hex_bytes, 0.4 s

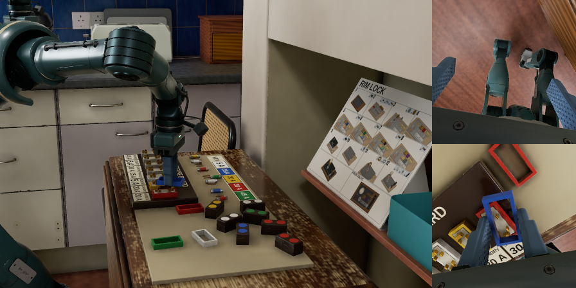R -108 461 1317, 0 100 0, -19 0 -98, 31. L -564 218 1680, 0 100 0, 80 0 -60, 110. Base. Camera 1294, 0 27 96, 100 -1 0

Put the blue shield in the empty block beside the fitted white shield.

60041F8057F7800596BB5800800800800800800000800800800
